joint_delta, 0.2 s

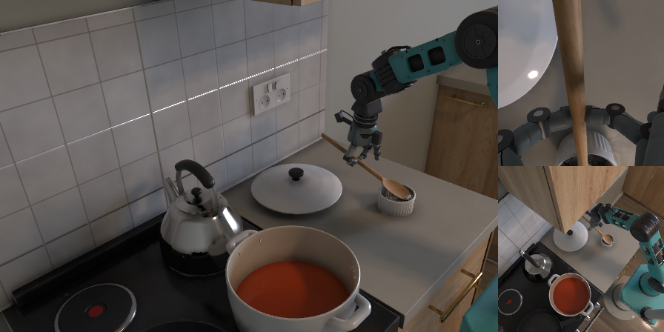R joints 6 33 95 2 44 85, 549 -59 81, 12 -3 -99, -3 -100 3, 5, tips 0 -12 107, 19 73 119, 0 7 109, -19 65 122. Camera -37 840 693, 65 -57 -50, -68 -73 -5

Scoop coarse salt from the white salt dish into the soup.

R496531437509578495495t500515490i500502499m500475479r500500500
